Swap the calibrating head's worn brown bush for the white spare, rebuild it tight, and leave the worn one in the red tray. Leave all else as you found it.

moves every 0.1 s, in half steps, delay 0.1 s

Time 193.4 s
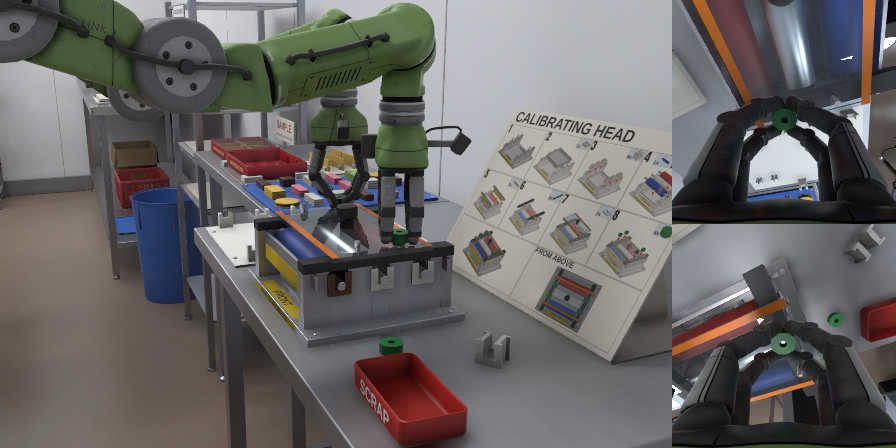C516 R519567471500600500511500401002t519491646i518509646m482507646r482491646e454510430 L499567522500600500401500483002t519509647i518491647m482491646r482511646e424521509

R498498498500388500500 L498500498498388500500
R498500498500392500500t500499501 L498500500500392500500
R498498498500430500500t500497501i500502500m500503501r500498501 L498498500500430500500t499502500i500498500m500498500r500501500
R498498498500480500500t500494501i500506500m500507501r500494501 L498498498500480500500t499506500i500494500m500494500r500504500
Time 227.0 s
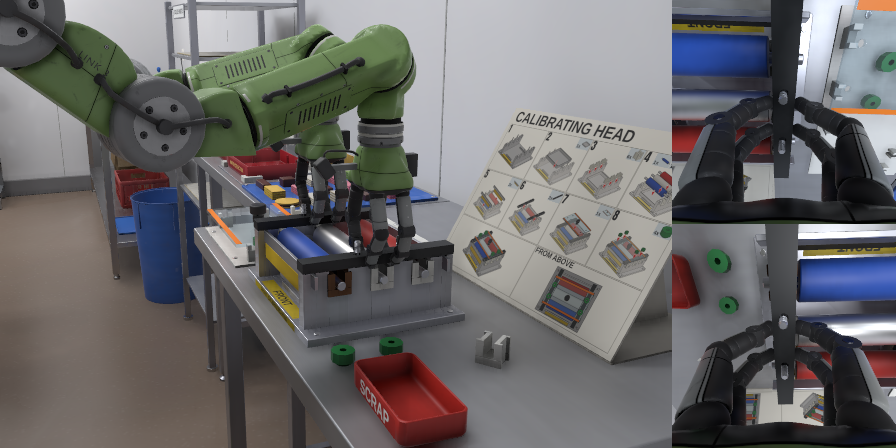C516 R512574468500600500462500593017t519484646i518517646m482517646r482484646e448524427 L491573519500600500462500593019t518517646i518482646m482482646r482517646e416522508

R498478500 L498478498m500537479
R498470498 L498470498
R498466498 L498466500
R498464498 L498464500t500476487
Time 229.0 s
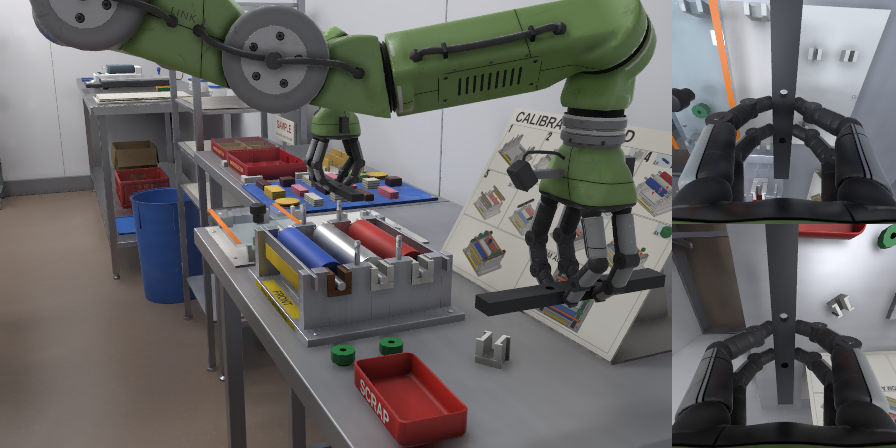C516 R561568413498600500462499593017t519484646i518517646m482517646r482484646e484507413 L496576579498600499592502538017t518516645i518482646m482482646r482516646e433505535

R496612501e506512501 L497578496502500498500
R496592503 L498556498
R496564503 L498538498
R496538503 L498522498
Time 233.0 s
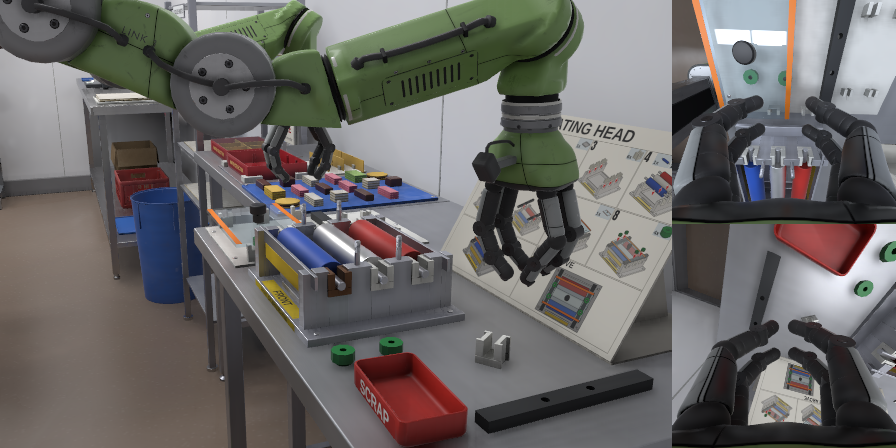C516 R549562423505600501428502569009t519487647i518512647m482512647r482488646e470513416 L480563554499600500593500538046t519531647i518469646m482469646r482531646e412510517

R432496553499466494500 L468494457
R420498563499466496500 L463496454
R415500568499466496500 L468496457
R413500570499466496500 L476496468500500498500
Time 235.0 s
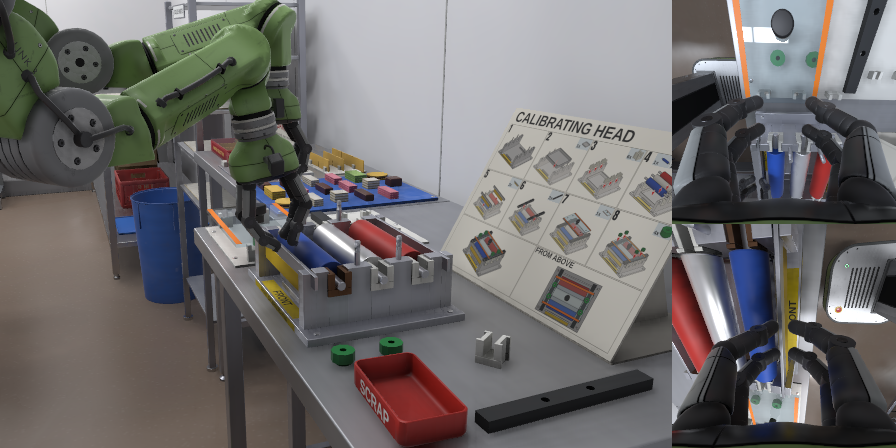C516 R477573484518598507409519463009t519487647i518513647m482512647r482488646e427526415 L470561540501600500593499538046t519531647i518469646m482469646r482531646e400512509

R502516500
R500510498t500504500i500497500m500497500r500502501
Rt500501500i500495500m500495500r500499500
Ri500495500m500495500
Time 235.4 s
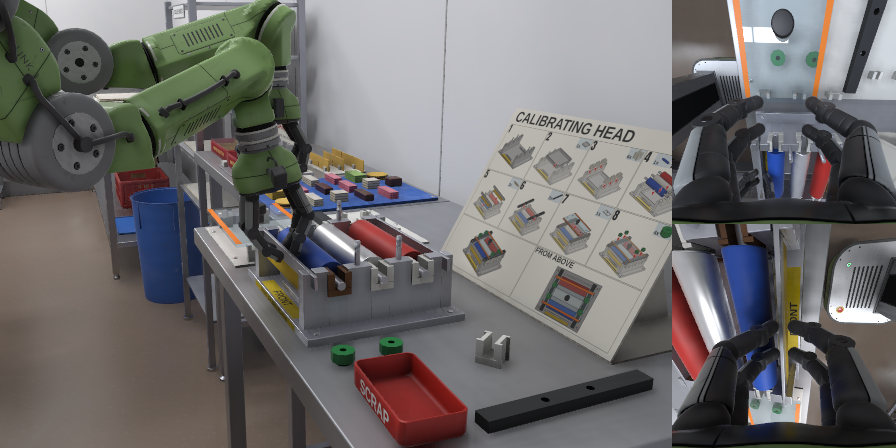C516 R478576484518598507409519463007t519488647i518511647m482511647r482487647e427527415 L470561540501600500593499538046t519531647i518469646m482469646r482531646e400512509

Ri500495500m500495500
R498500498t500503499i500499499m500499499r500502499
Rt500513494i500485492m500485492r500517493
Rt500523488i500473483m500473483r500530484
Rt500528483i500466475m500465475r500537476
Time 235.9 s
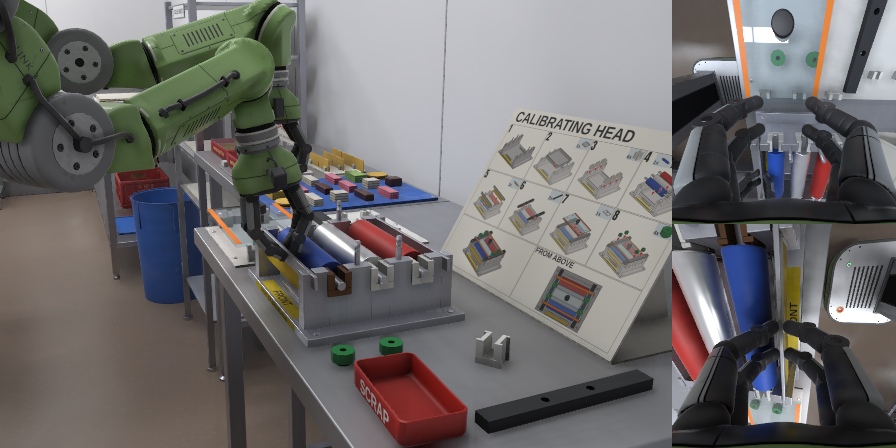C516 R478577484518598507409519463001t519489647i518506646m482506646r482488646e427527415 L470561540501600500593499538046t519531647i518469646m482469646r482531646e400512509

Rt500527484i500467477m500466476r500535477
Rr500534478
Rm500467477
L497498496
hold
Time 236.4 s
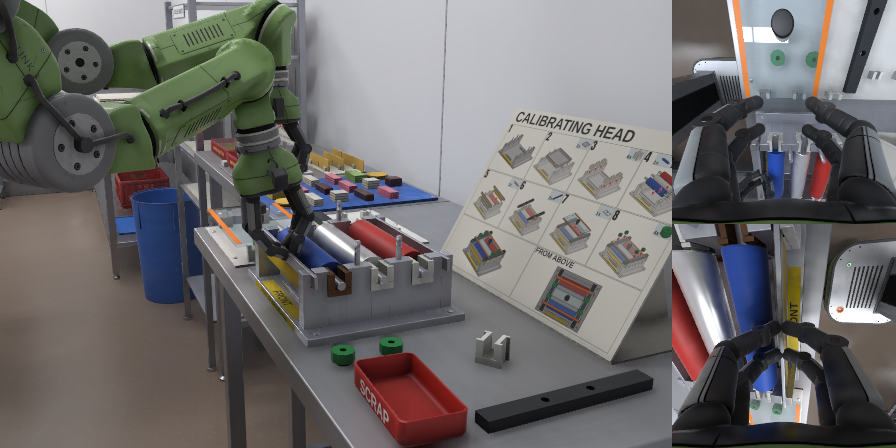C516 R478577484518598507409519463000t519490646i518505645m482505645r482490645e427527414 L470561540501600500593499538046t519531647i518469646m482469646r482531646e400512509

L497500496
hold
hold
hold
R496484499
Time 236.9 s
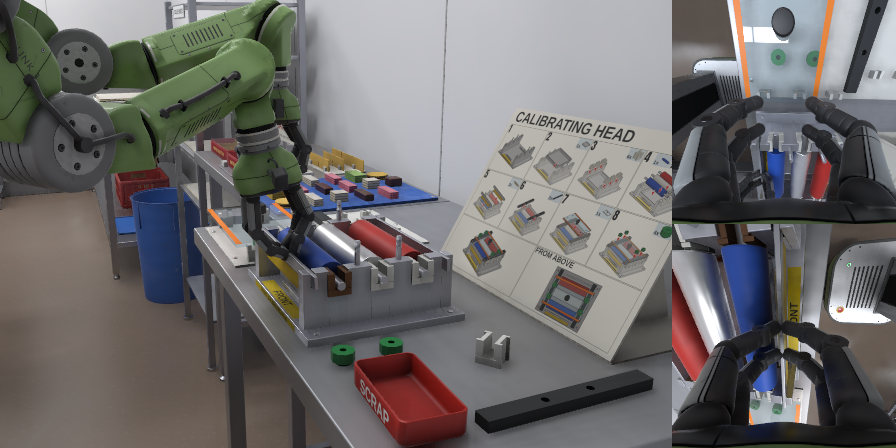C516 R478577484518598507409519463000t519490646i518505645m482505645r482490645e427527414 L470561540501600500593499538046t519531647i518469646m482469646r482531646e400512509

R496468499
R498460498
R498458498
R500450498
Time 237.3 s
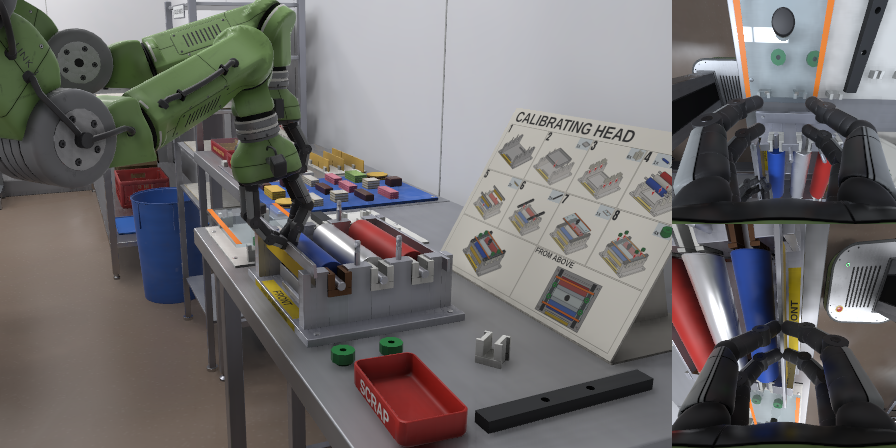C516 R478571484518598507409519463000t519490646i518505645m482505645r482490645e427526415 L470561540501600500593499538046t519531647i518469646m482469646r482531646e400512509

R503446493498500500500 L499498494
R517458471495500509500 L506498475502500498500
R535472443493500517500 L511500449501500496500
R549486422492500522500 L517500422503500493500
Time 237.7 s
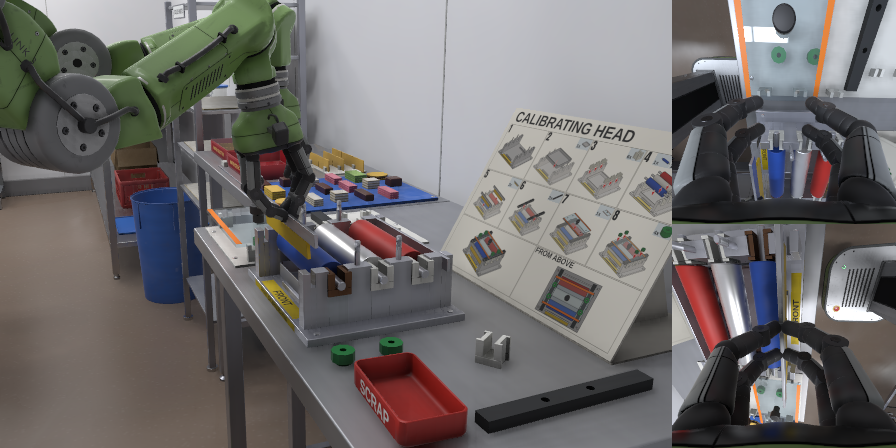C516 R479561481515599506409516463000t519490646i518505645m482505645r482490645e428522416 L471561538501600501593499538046t519531647i518469646m482469646r482531646e400512508

R555496411488500524500 L522498405503500491500
R556500405486500527500 L525500398503500493500
R556500405488500526500 L526500396501500494500
R559500406490500524500 L525500398501500492500
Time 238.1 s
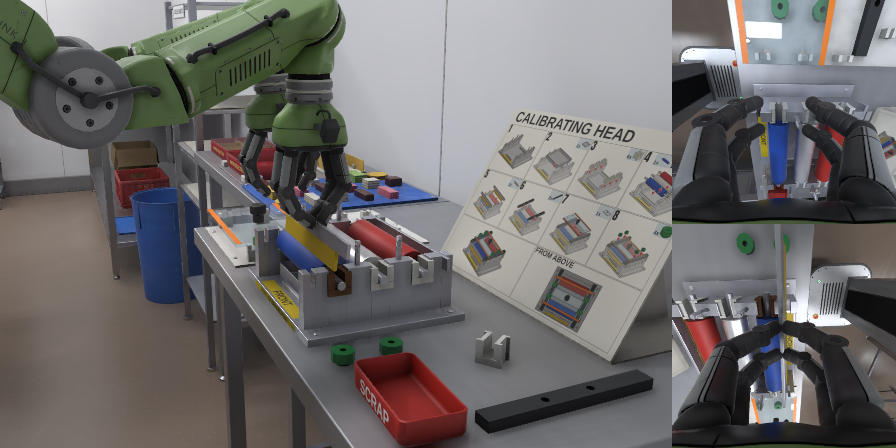C516 R491560463497600499407496462000t519491646i518505645m482505645r482490645e433516418 L475561519506600503592493538046t519531647i518469646m482469646r482531646e397515505

R559500406490500522500 L523500399501500492500
R554500405492500514500r500535477 L525502400501500492500
R552500405 L524510406501500494500
R552500405 L519534434501500494500
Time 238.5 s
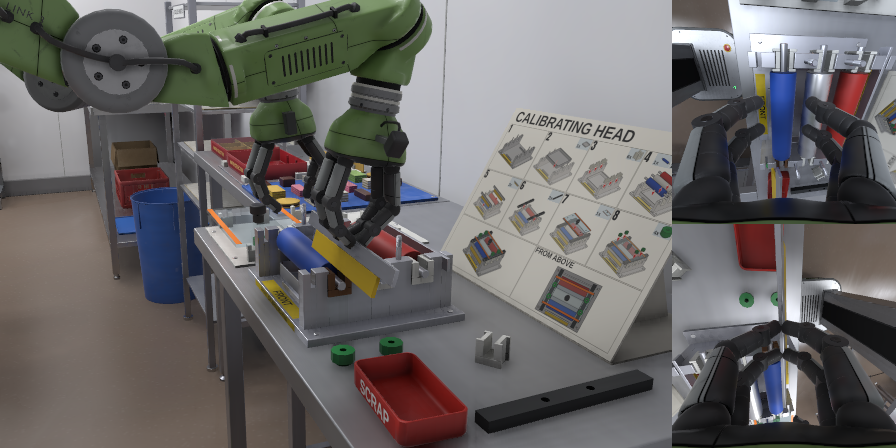C516 R503560442480598493409479463000t519491646i518505645m482505645r482490645e444508419 L482562496511599505592487537046t519531647i518469646m482469646r482531646e400517502

R553498407 L516556465501500492500
R542498426 L512560488
R529498448 L508552501
R517498471 L505542507
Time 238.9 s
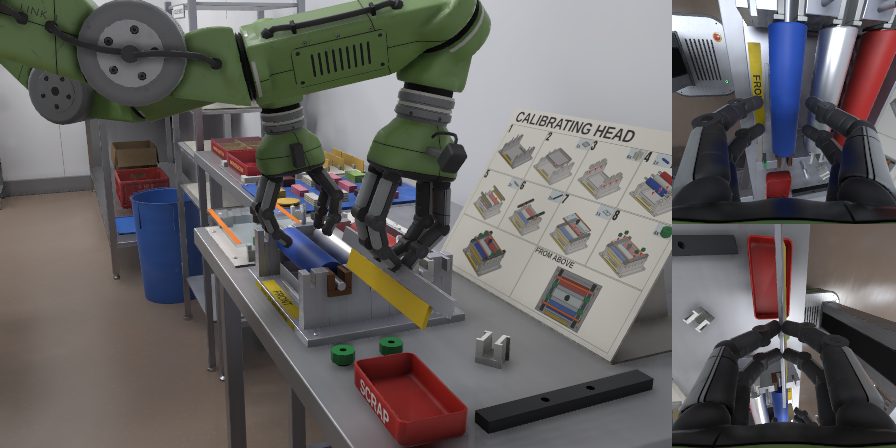C516 R514560423480598493409479463000t519491646i518505645m482505645r482490645e450506416 L486572486515599507591484537046t519531647i518469646m482469646r482531646e402522500

R508498486 L503532506
L500520502
L498510502t500497500i500502500m500502500r500498500
Lt500495500i500504500m500504500r500496500
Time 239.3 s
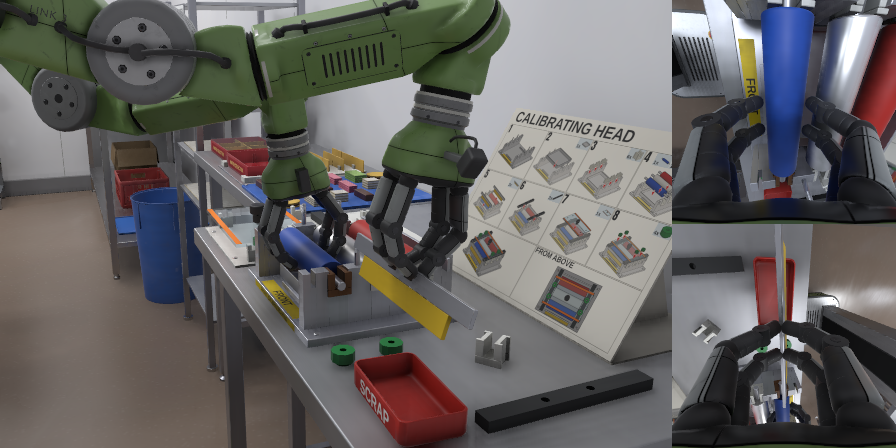C516 R517560419481598492409479463000t519491646i518505645m482505645r482490645e452506415 L487580487515599506591484537046t519531647i518469646m482469646r482531646e402524500

L498500500i500504500m500505500
Lt499500500i500504500m500504500r500496500
Lt500494499i500507499m500507499r500493499
Lt500483495i500523493m500523493r500477493
Lt500472489i500536484m500536484r500464484
Lt500471488i500539482m500539482r500461482
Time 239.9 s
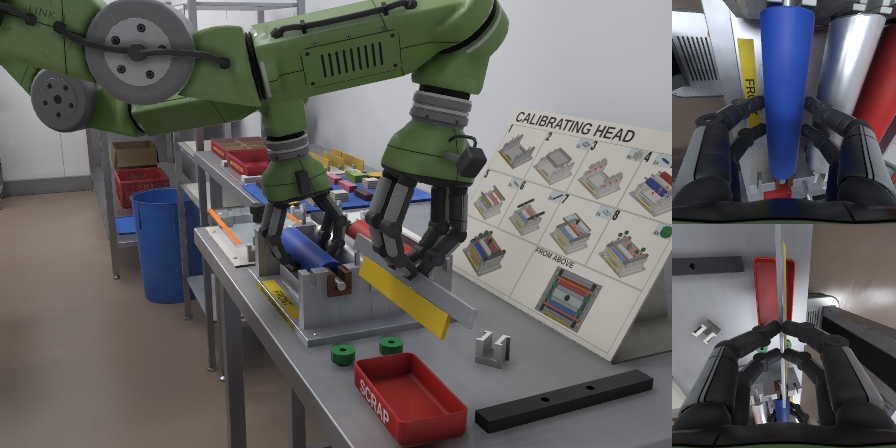C516 R517560419481598492409479463000t519491646i518505645m482505645r482490645e452506415 L487580487516599506591483537038t519527647i518473646m482473646r482527646e402524500

hold
Lr500463483
L498498502
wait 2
Lt500468485i500544477m500544477r500457478
L496496503500498500500t500465482i500548472m500548472r500453473
L496484503t500464482i500549471m500549471r500453472
L498468500r500453472
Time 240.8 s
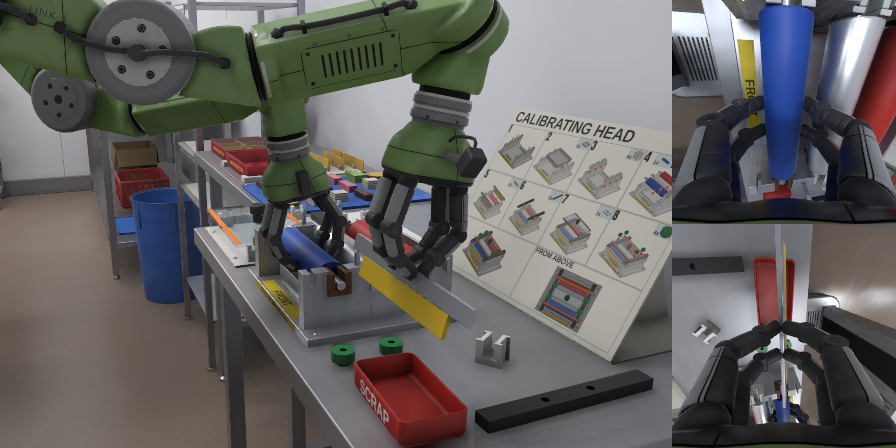C516 R517560419481598492409479463000t519491646i518505645m482505645r482490645e452506415 L487580488515599506591484538036t519526646i518473646m482473646r482526646e402524500

L500460498500500498500
L498466500
L496472501
L496482501
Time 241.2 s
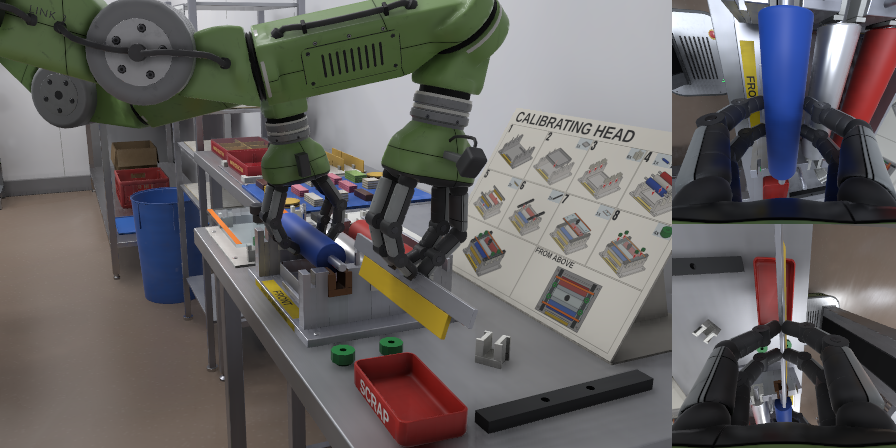C516 R517560419481598492409479463000t519491646i518505645m482505645r482490645e452506415 L487574488516599506591483538036t519525646i518473646m482473646r482526646e402522500

L498490500
hold
hold
Ri500468479m500468478r500535476 L498472500
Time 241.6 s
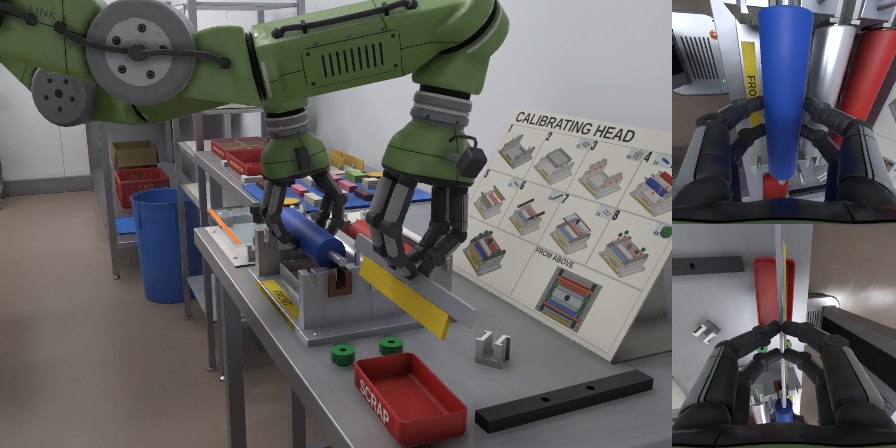C516 R517560419481598492409479463000t519491646i518505645m482505645r482490645e452506415 L487572488516599506591483538036t519525646i518473646m482473646r482526646e402522500

R494498503 L497448505e506476499
R482496524 L488440526497500507500
R468496550502500500500 L477450553495500515500
R454496573 L469470579493500519500
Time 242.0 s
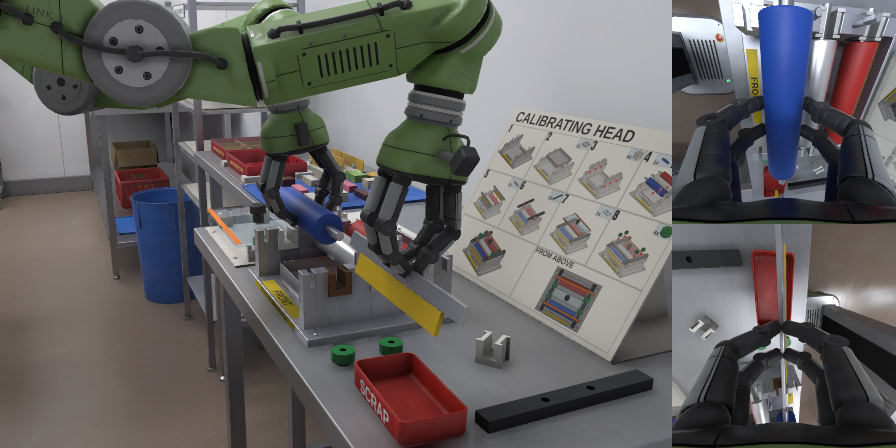C516 R515560422481598492409479463000t519491646i518505645m482505645r482491645e451506416 L486563491512599505592487538036t519525646i518473646m482473646r482526645e403518500

R445498589502500502500 L464488598490500524500
R442498596 L462496608491500528500
R442496598504500501500 L464496608491500528500
R442498596509500492500e465514506 L464498606490500526500
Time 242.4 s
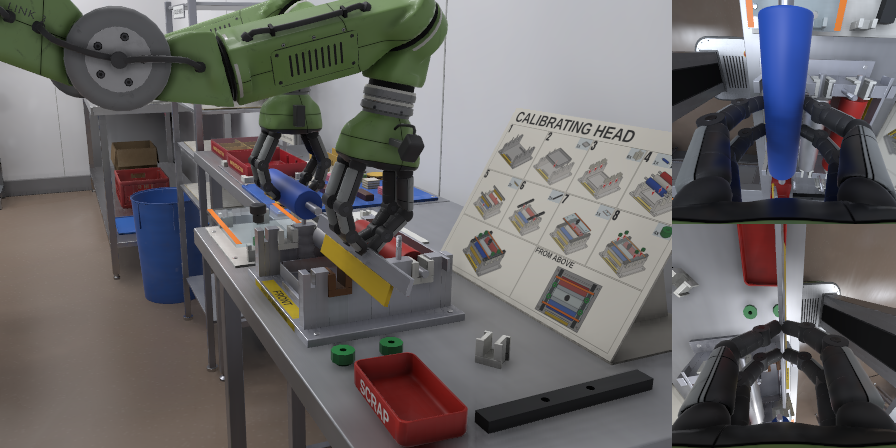C516 R503560442481598493409480463000t519491646i518505645m482505645r482491645e444507418 L478561512494600497592506538036t519525646i518473646m482473646r482526645e405512505

R441498594511500484500e453520496 L462498604492500524500
R439498592513502479500e452528492 L459496603497500515500
R437498592514502477500 L457496603
R437496594516500477500 L457496603
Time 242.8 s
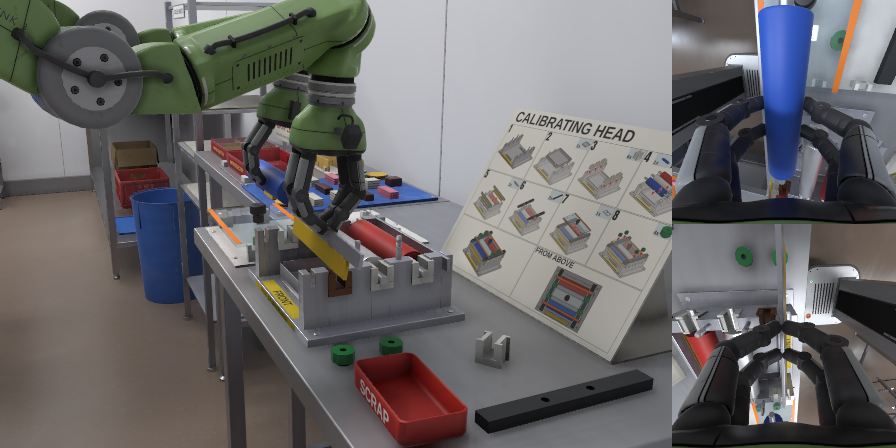C516 R491560463493600501408494462000t519491646i518505645m482505645r482491645e435512418 L470561535481598492590521537036t519525646i518473646m482473646r482526645e410505511

R441498592516500477500 L461496598
R451506578513500479500 L470498581
R462514562512500486500 L478498559
R480516534509500492500 L488496535
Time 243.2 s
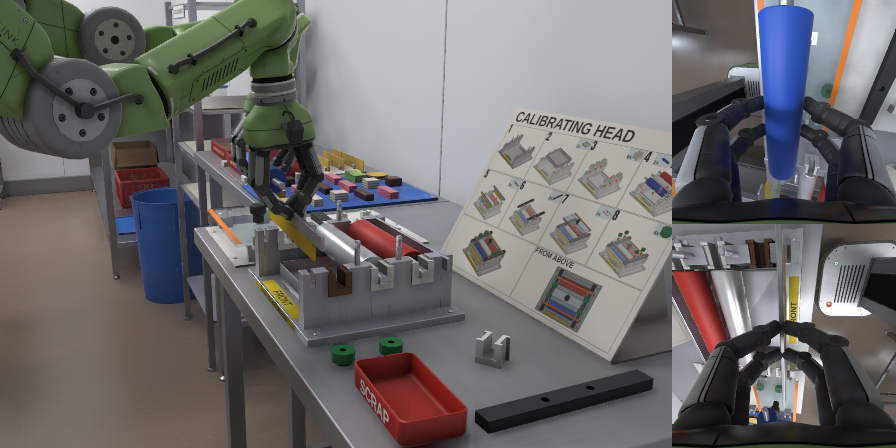C516 R480561482510599510408513462000t519491646i518505645m482505645r482491645e429519416 L462561555481598492590521537036t519525646i518473646m482473646r482526645e410504517

R494512509i500467477 L492494514
R497514496502500498500 L496494501
R499514494503500495500
R500510488505502495500
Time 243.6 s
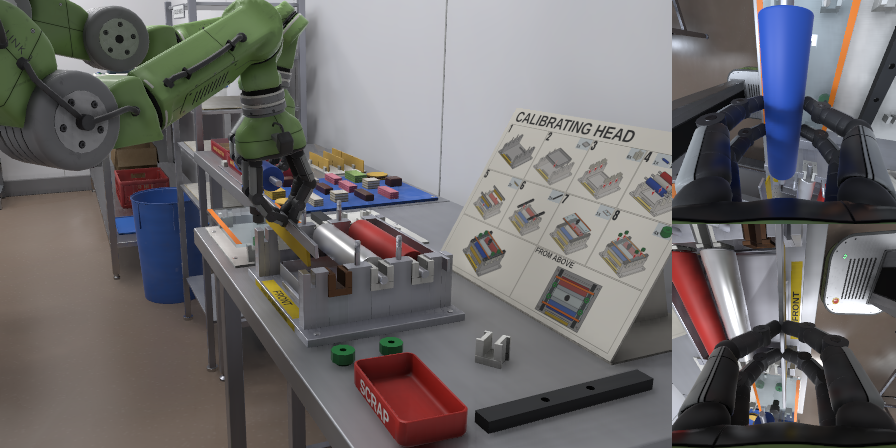C516 R478565485513598512409517463000t519491646i518505645m482505645r482491645e428522416 L461561558481598492590521537036t519525646i518473646m482473646r482526645e410504519

R501508484505502491500
R500510490500500486500
R496516501497500480500
R492522503498502478500
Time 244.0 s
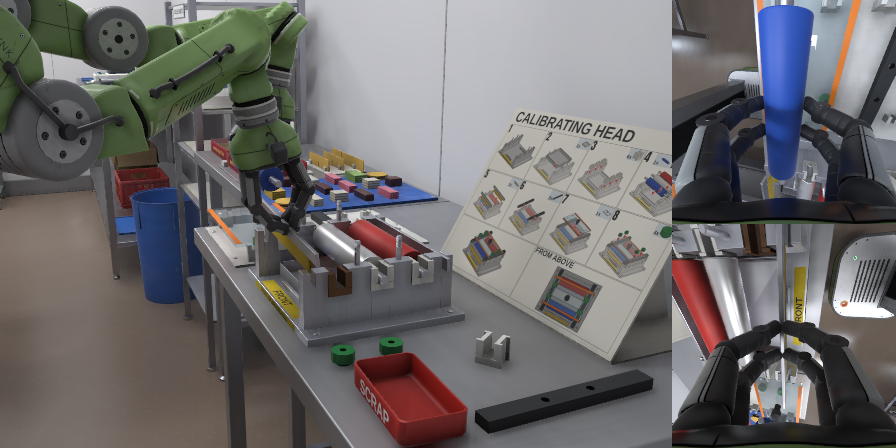C516 R479567483521597513410525463000t519491646i518505645m482505645r482491645e425524412 L461561558481598492590521537036t519525646i518473646m482473646r482526645e410504519

R491522504501502482500
R494516501502500489500
R498510498
R495506497
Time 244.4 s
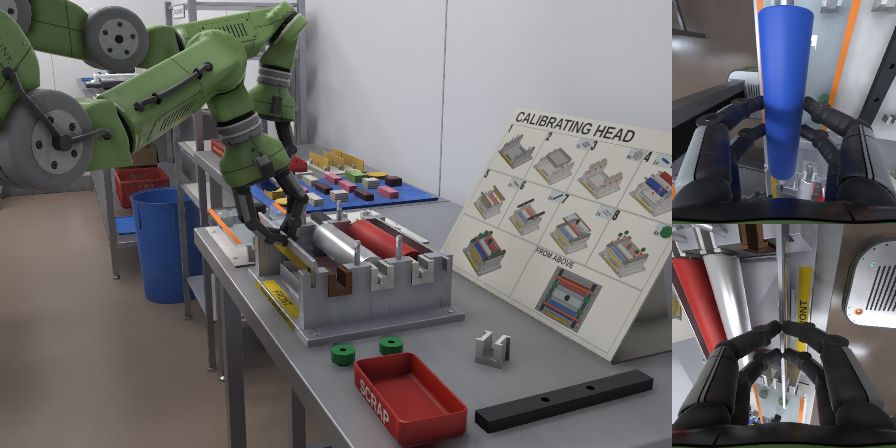C516 R478572484532594513413534464000t519491646i518505645m482505645r482491645e423526408 L461561558481598492590521537036t519525646i518473646m482473646r482526645e410504519

R493504495
R491502495
R491502495
R493502495499500504500
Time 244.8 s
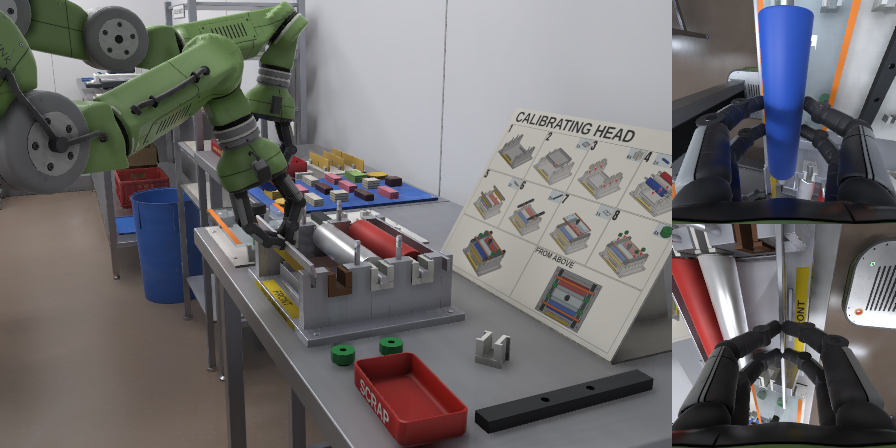C516 R477572484532594513413535464000t519491646i518505645m482505645r482491645e423526407 L461561558481598492590521537036t519525646i518473646m482473646r482526645e410504519

R493504495497500509500
R495506497494500513500 L498494498
R500508498493500517500
R502510500491500520500
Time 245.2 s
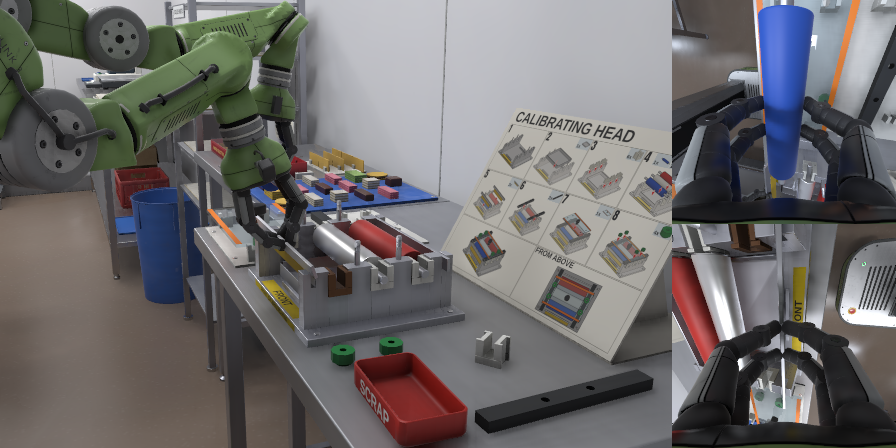C516 R477573484526596511411528463000t519491646i518505645m482505645r482491645e424526409 L461561558481598492590521537036t519525646i518473646m482473646r482526645e410504519

R502508500491500520500
R500506498494500513500
hold
R497502496500500502500
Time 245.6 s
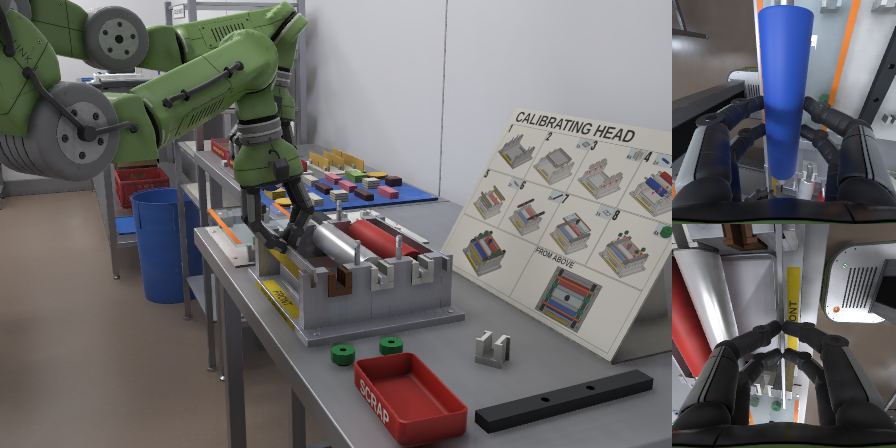C516 R478574484515599506409516462000t519491646i518505645m482505645r482491645e427525416 L461561558481598492590521537036t519525646i518473646m482473646r482526645e410504519

hold
hold
hold
L499496496
hold
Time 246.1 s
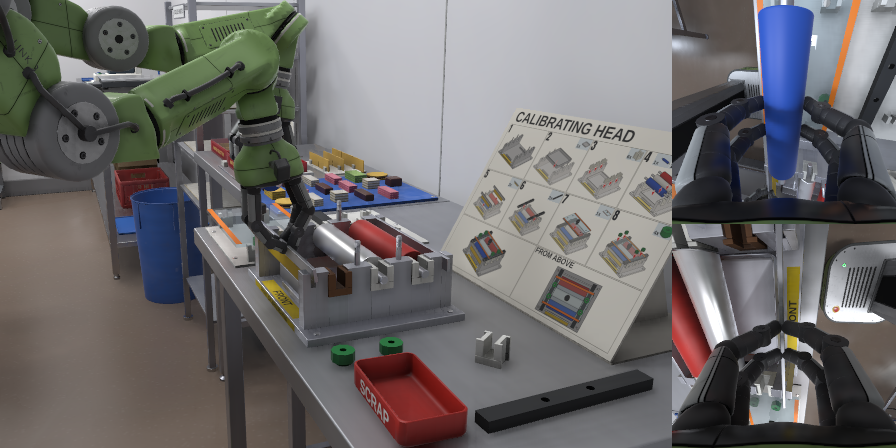C516 R478574484515599506409516462000t519491646i518505645m482505645r482491645e428525416 L461561558481598492590521537036t519525646i518473646m482473646r482526645e410504519

L499494496
hold
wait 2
R497508496502500498500
R497512496503500493500
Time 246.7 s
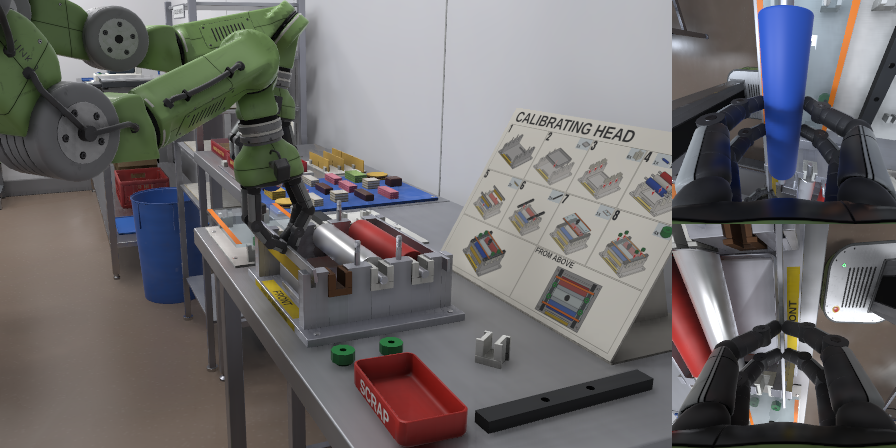C516 R478574484515599506409516462000t519491646i518505645m482505645r482491645e428525416 L461561558481598492590521537036t519525646i518473646m482473646r482526645e410504519

R497512496
R497512496t500519490i500474484m500474485r500528484
R495508497t500507497i500490496m500491496r500510496
R495504495t500499500i500501500m500501500r500501500
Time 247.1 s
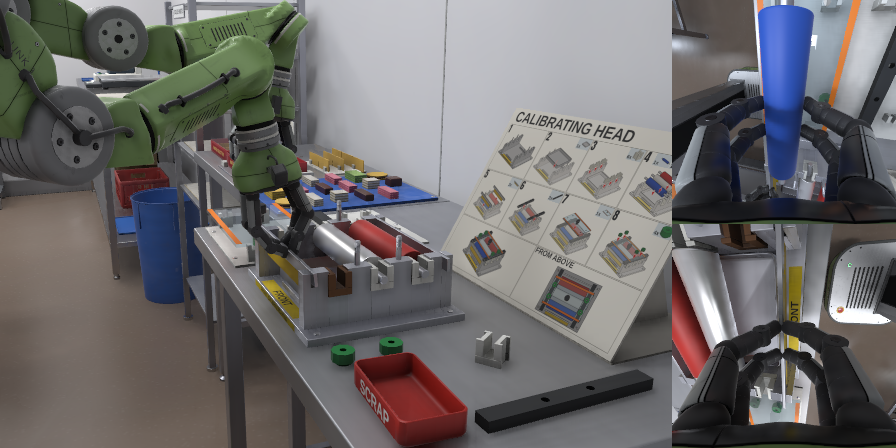C516 R478576484518598507409519463000t519491646i518505645m482505645r482490645e427526414 L461561558481598492590521537036t519525646i518473646m482473646r482526645e410504519

R493500495r500500499
R493498495t500499499i500502500m500502500r500500499
Rt500499499i500502500m500502500r500500499
R495496497i500503500m500503500r500500499
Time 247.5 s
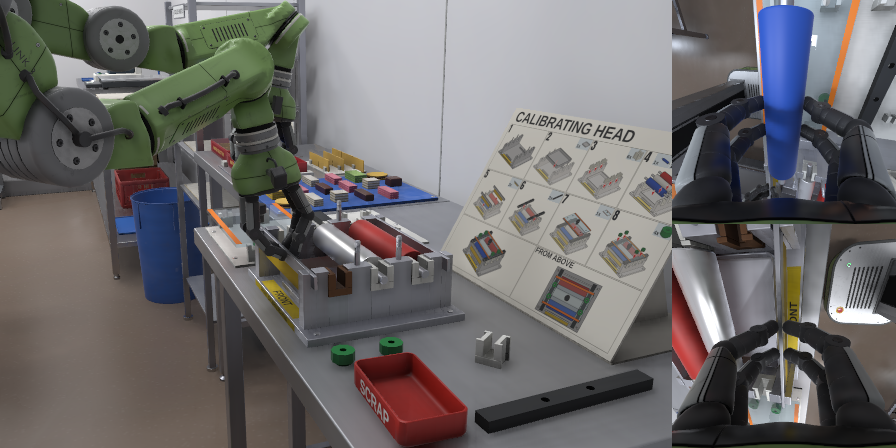C516 R478577484518598507409519463003t519487647i518507645m482506645r482487646e426526414 L461561558481598492590521537036t519525646i518473646m482473646r482526645e410504519

hold
hold
Rr500502499
hold
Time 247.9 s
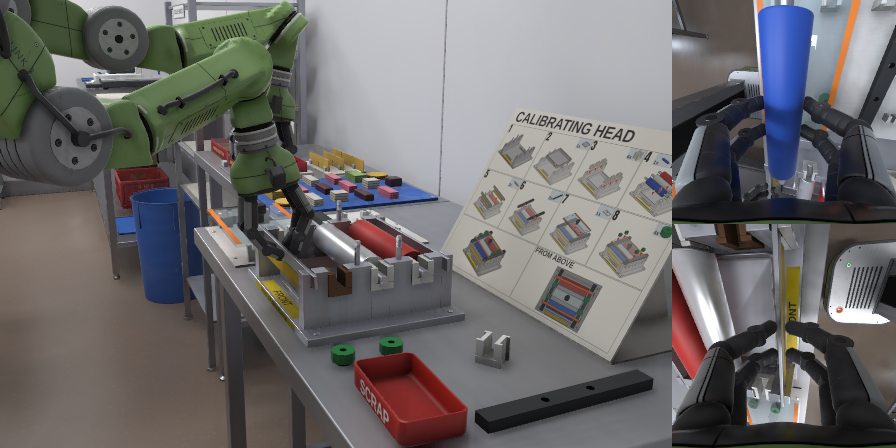C516 R478576484518598507409519463008t519485646i518509645m482509645r482485646e426526414 L461561558481598492590521537036t519525646i518473646m482473646r482526645e410504519

R497492496t500499499i500504500m500504500r500499499
R497468496t500491500i500512501m500512501r500491500
R497446496500504502500t500485500i500517501m500517501r500484500
R501446496498522511500t500489501i500514501m500514501r500488501 Lt499465483i500549470m500549470
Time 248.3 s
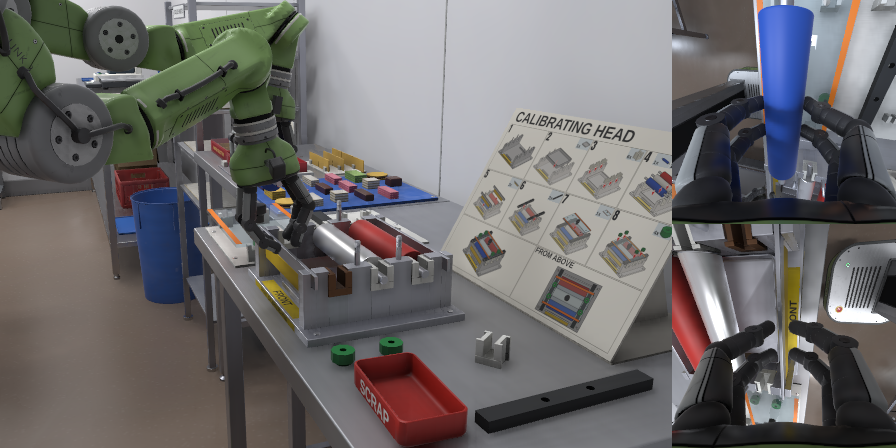C516 R477572484518598507409519463019t519480646i518516646m482516646r482481645e426525414 L461561558481598492590521537036t519525646i518473646m482473646r482526645e410504519

R509456492497540519500m500509500r500494501
R518466485496550523500i500504500m500504500
R522474478494552523500
R526484475492552522500
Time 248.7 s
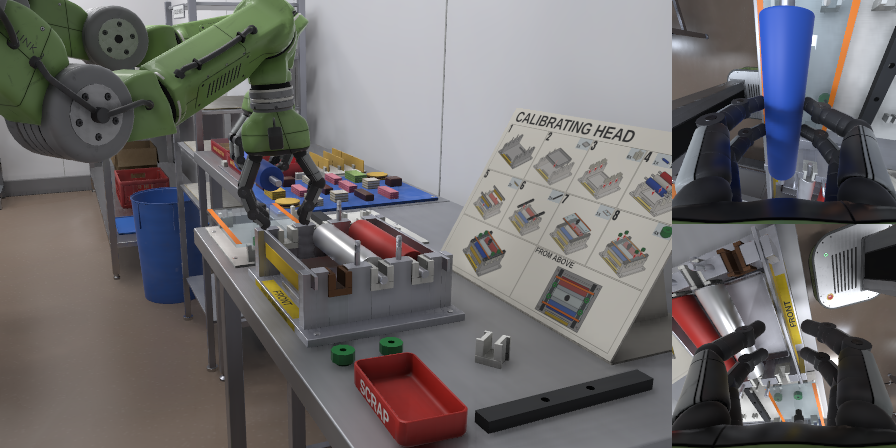C516 R480563481505600502400505492039t519472647i518527646m482527646r482472646e431521419 L461561558481598492590521537036t518526646i518473646m482473646r482526645e410504519

R530490472489552520500
R529494470487550521500e534462522
R529498468485550519500e536450518
R529500468483550517500e538450518
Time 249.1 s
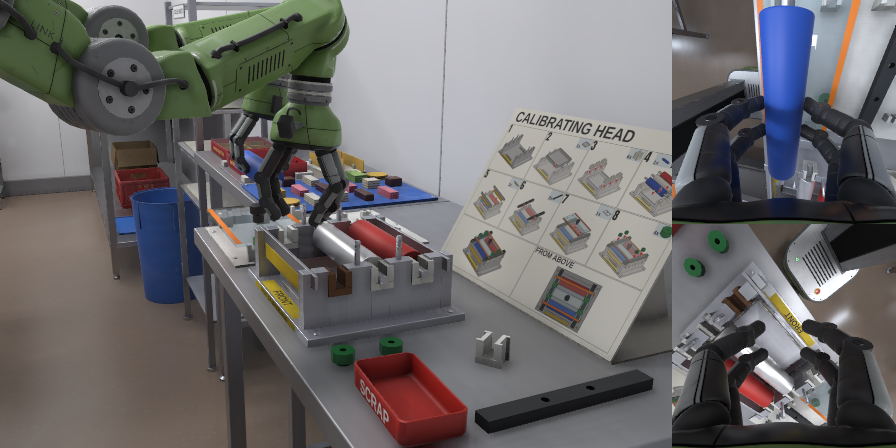C516 R486561475488599495405490531039t519472647i518528646m482528646r482472646e438515425 L461561558481598492590521537036t518526646i518473646m482473646r482526645e410503519

R529500470482550515500e540452519
R529498470480550516500e544458519
R527500469478548516500e548464520
R527504471476548514500e552464521
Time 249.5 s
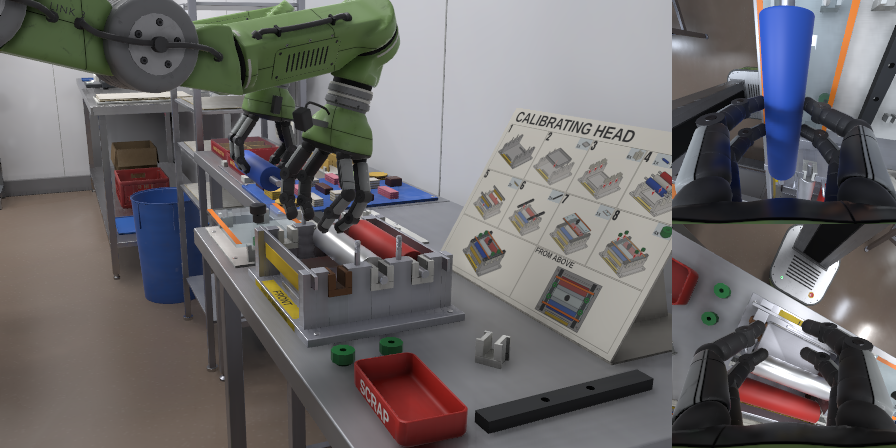C516 R492561469472595489426486566039t519472647i518528646m482528646r482472646e447504429 L461561558481598492590521537036t518526646i518473646m482473646r482526645e410503519

R527510471474546513500e554468521
R522520476472544511500
R515526481472542511500
R506524489483526507500
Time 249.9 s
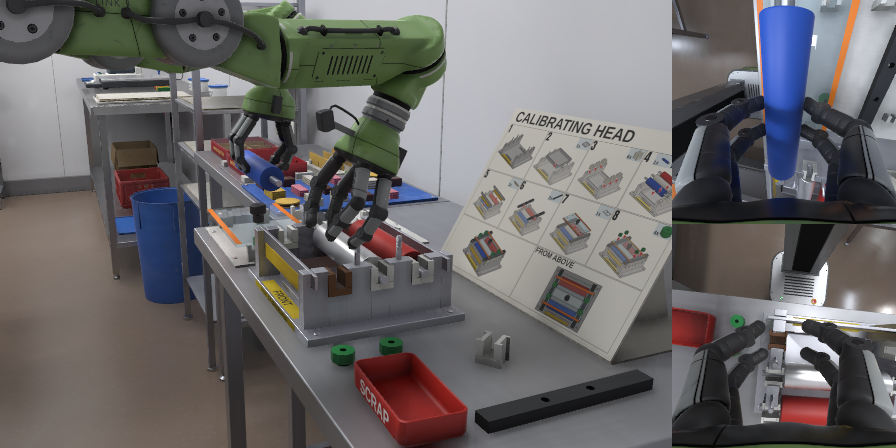C516 R497565464457588482455496589039t519472647i518528646m482528646r482472646e458498433 L461561558481598492590521537036t518526646i518473646m482473646r482526645e410503519

R501518494494508501500
R497512496
R496508499
hold
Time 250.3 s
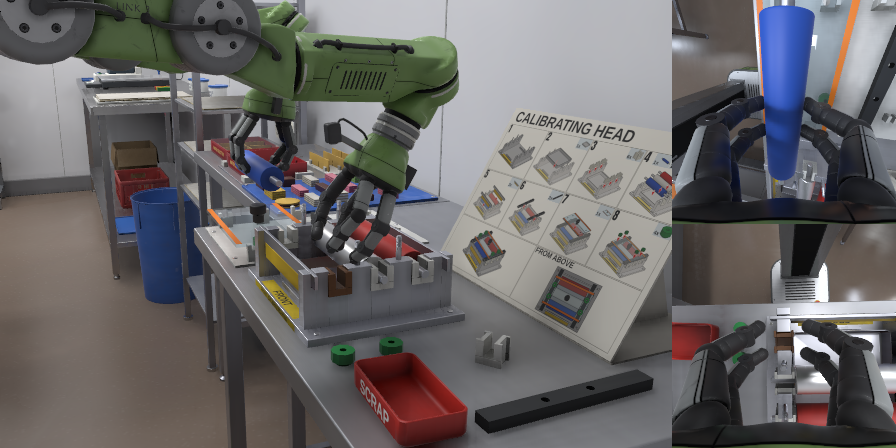C516 R498568463453586480462501593039t519472647i518528646m482528646r482472646e462500435 L461561558481598492590521537036t518526646i518473646m482473646r482526645e410503519

hold
hold
hold
hold
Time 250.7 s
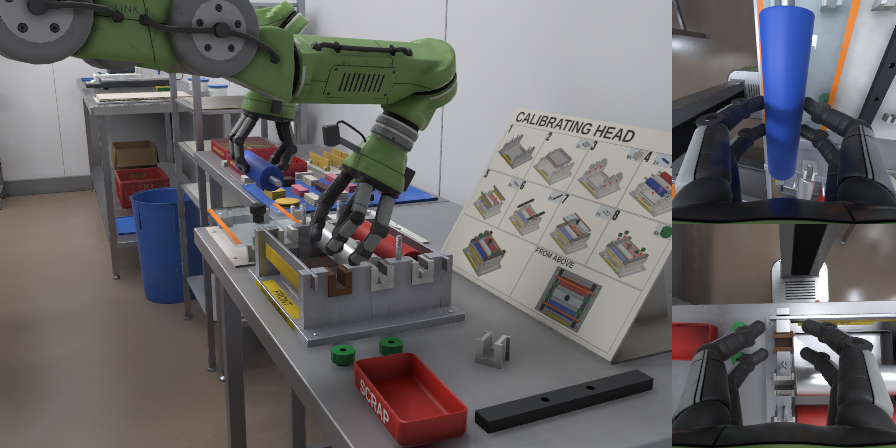C516 R498569463454587481462500592039t519472647i518528646m482528646r482472646e462501435 L461561558481598492590521537036t518526646i518473646m482473646r482526645e410503519

R499498496
R499498494
hold
hold
